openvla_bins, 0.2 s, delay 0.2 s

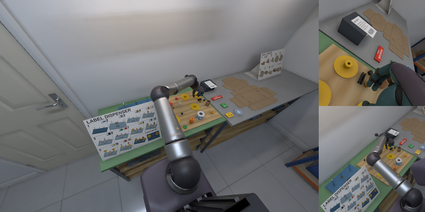R 335 -94 975, 0 66 75, 94 -26 23, 28, tips 15 25 124, 24 68 126, 6 68 125, -10 41 66, -21 39 60. Base. Camera 764, 0 -67 -75

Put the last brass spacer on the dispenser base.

141 131 132 128 137 139 74 128 128 128 128 128 128 128 128 128 128 128 128 128 128 128 128 128 128
